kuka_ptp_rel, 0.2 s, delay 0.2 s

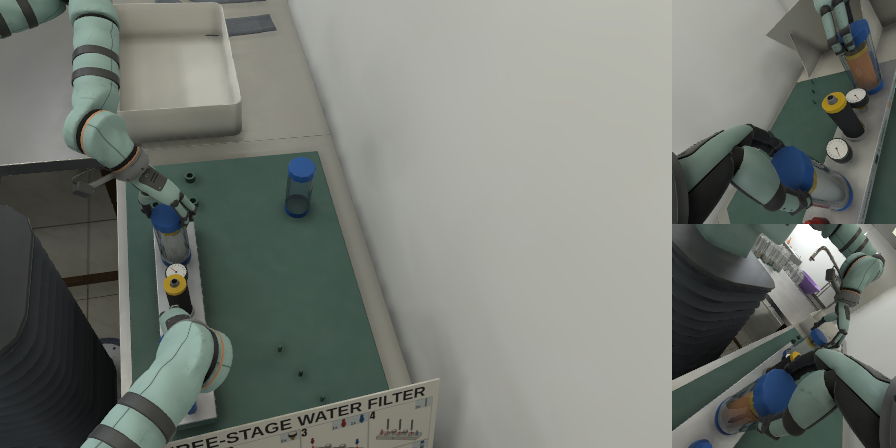R joints 66 73 -69 107 139 -70 -43, 403 -196 187, 0 -1 -100, -17 99 -1, 51, tips 12 7 104, 18 71 105, 4 71 105. L joints 89 52 -91 128 68 -76 106, 402 53 186, -1 1 -100, -91 41 1, 51, tips 13 -7 105, 18 -71 105, 3 -71 105. Torso joints 339. Base. Camera 462 -525 985, 25 53 -81, 96 -24 14

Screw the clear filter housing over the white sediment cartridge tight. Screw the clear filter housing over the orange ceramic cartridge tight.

R: PTP_REL {A1 1.98, A2 3.02, A3 -3.66, A4 7.89, A5 -25.20, A6 6.74, A7 35.68}
R: GRIP(36.7)
R: SET_index({index_x 0.4, index_y -1.0, index_z -0.7})
L: PTP_REL {A1 2.00, A2 0.93, A3 -2.50, A4 -5.82, A5 19.39, A6 12.81, A7 -40.10}
L: GRIP(36.3)
SET_torso({t1 -0.9})
